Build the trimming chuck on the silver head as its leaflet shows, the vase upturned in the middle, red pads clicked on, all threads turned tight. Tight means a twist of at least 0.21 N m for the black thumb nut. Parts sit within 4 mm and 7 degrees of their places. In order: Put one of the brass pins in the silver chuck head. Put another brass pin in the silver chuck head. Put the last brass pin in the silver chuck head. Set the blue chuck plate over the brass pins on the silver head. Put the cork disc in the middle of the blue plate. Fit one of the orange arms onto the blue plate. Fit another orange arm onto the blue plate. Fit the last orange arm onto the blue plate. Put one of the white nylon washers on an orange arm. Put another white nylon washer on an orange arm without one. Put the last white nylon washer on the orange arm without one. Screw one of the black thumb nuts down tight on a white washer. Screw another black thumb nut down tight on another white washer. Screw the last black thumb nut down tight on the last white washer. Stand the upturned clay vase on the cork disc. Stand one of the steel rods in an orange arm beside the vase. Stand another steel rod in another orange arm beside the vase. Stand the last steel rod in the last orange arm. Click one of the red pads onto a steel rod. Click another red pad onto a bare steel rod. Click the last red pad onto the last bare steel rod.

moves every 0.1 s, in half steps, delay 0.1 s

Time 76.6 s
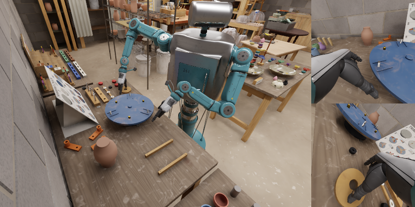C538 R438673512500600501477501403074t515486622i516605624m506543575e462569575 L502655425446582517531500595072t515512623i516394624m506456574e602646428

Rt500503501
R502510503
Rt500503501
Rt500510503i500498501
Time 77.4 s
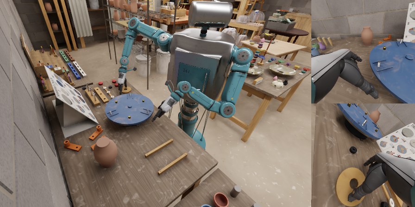C538 R438673513500600503476503403068t515488623i516600625m506543575e461568574 L502655425446582517531500595072t515512623i516394624m506456574e602646428

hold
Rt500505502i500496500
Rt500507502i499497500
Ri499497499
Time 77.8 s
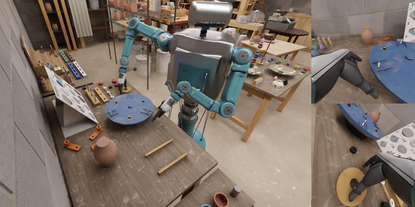C538 R438673512500600503476503403064t515489622i515593626m506543575e461568574 L502655425446582517531500595072t515512623i516394624m506456574e602646428

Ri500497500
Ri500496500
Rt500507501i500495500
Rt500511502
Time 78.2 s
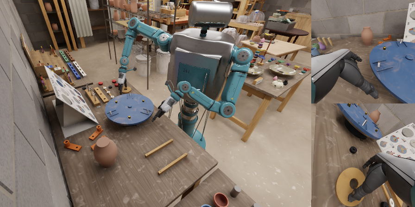C538 R438673513500600503476503403063t515488622i515588626m506543575e461568574 L502655425446582517531500595072t515512623i516394624m506456574e602646428

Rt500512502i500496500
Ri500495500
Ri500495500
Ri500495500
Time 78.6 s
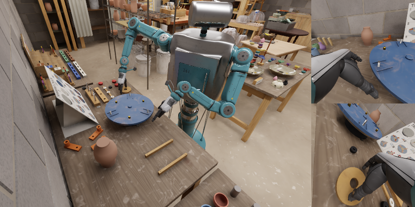C538 R438673513501600504476504403059t515489623i515582625m506543575e461567574 L502655425446582517531500595072t515512623i516394624m506456574e602646428

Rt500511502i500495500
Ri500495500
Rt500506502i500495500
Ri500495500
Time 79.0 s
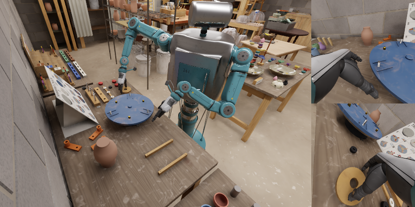C538 R438673513501600504477504403056t515489623i515577625m506543574e461567573 L502655425446582517531500595072t515512623i516394624m506456574e602646428

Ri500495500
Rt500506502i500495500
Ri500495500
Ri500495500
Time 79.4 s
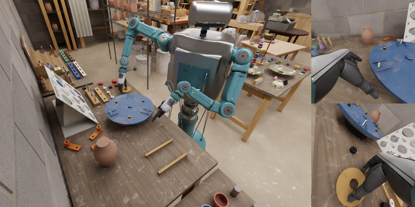C538 R438673512500600503477503403054t515487623i515571626m506543574e461568574 L502655425446582517531500595072t515512623i516394624m506456574e602646428

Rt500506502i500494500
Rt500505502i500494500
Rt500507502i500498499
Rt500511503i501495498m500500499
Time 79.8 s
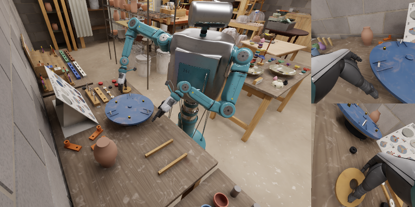C538 R438673512500600503476503403053t515487623i515567626m506543574e461568574 L502655425446582517531500595072t515512623i516394624m506456574e602646428

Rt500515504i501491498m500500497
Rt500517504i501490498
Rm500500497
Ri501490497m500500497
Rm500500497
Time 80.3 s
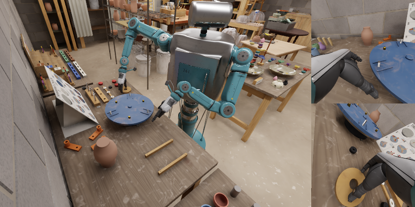C538 R438673512500600503476503403052t515488623i515567625m506543571e461568574 L502655425446582517531500595072t515512623i516394624m506456574e602646428

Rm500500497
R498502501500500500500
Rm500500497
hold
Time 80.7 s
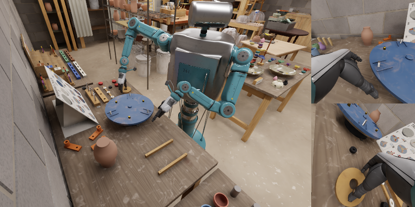C538 R437673513501600505476505403048t515492624i515566625m506543568e460566572 L502655425446583517531500595072t515512623i516394624m506456574e602646428

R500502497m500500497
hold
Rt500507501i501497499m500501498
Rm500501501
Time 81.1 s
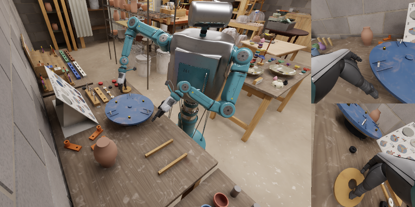C538 R437672513500600504476504403045t515493625i515563624m506544564e461566573 L502655425446582517531500595072t515512623i516394624m506456574e602646428

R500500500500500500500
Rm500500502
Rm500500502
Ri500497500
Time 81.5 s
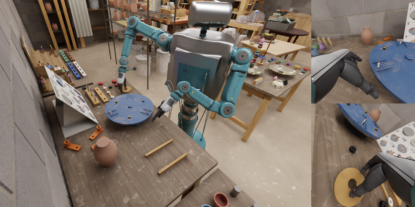C538 R437672513501600505476505403043t515496625i516564624m506544566e460566572 L502655425446583517531500595072t515512623i516394624m506456574e602646428

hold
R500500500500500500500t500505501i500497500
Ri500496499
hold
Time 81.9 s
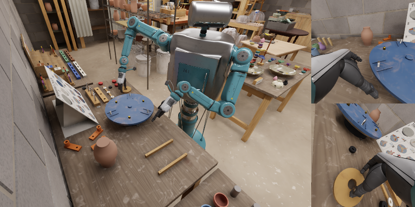C538 R437672513500600505476505403041t515498625i516563625m506544567e460565572 L502655425446583517531500595072t515512623i516394624m506456574e602646428

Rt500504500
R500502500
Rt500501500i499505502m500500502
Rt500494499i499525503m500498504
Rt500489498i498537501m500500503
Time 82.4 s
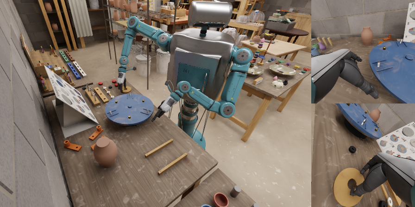C538 R437672513500600505476505403040t515499625i515565625m506544568e460565572 L502655425446583517531500595072t515512623i516394624m506456574e602646428

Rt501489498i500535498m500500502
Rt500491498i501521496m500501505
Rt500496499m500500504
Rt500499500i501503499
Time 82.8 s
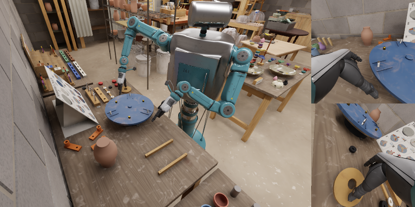C538 R437672513500600505476505403071t515487623i515604624m506544573e460566572 L502655425446583517531500595072t515512623i516394624m506456574e602646428

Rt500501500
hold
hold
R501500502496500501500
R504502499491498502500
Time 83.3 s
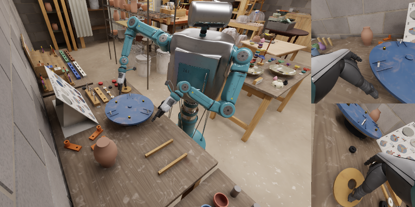C538 R437672513500600504476504403072t515488623i515606624m506544574e461567573 L502655425446583517531500595072t515512623i516394624m506456574e602646428

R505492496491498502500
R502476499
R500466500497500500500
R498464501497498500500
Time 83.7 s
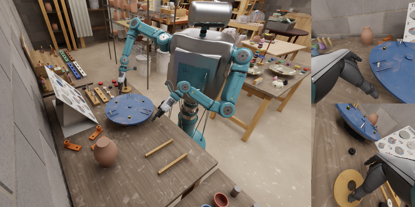C538 R437669513499600500477500403072t515487623i515606624m506544574e465567577 L502655425446583517531500595072t515512623i516394624m506456574e602646428

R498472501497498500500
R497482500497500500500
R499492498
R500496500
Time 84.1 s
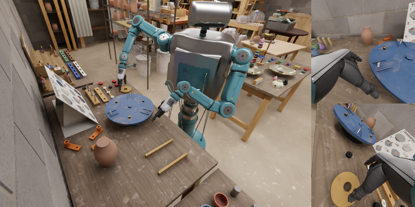C538 R437664513500600498477498403072t515487623i515606624m506544574e468565579 L502655425446583517531500595072t515512623i516394624m506456574e602646428

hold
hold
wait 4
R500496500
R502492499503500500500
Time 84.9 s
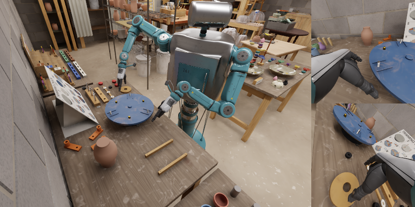C538 R437663513500600498477498403072t515487623i515606624m506544574e468565579 L502655425446583517531500595072t515512623i516394624m506456574e602646428

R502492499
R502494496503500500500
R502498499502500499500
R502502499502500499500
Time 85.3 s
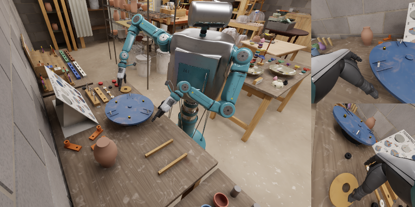C538 R437662512499600500477499403072t515487623i515606624m506544574e467562578 L502655425446583517531500595072t515512623i516394624m506456574e602646428

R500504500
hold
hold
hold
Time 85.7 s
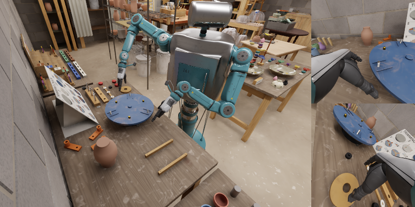C538 R438662512500600500477500403072t515487623i515606624m506544574e467562577 L502655425446583517531500595072t515512623i516394624m506456574e602646428

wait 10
R506496511
R509494521
R515494529
R518498532
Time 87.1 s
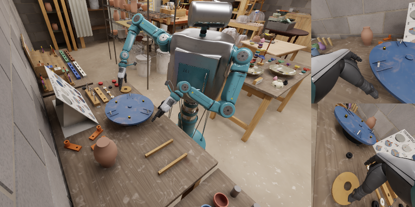C538 R439662515500600500477500403072t515487623i515606624m506544574e471562581 L502655425446583517531500595072t515512623i516394624m506456574e602646428

R514504524
R507506515
R501504507
R500502503
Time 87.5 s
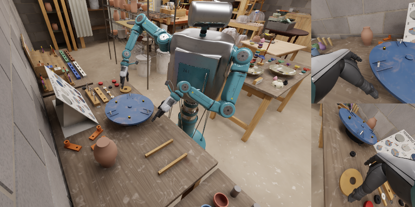C538 R441662520500600500477500403072t515487623i515606624m506544574e474563584 L502655425446583517531500595072t515512623i516394624m506456574e602646428

hold
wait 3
R500500500500502500500
hold
R500502500
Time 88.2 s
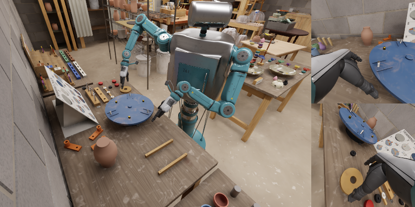C538 R441662520500600500476500403072t515487623i515606624m506544574e474563583 L502655425446583517531500595072t515512623i516394624m506456574e602646428

R500508500
R500518500
R500528500
R500536500
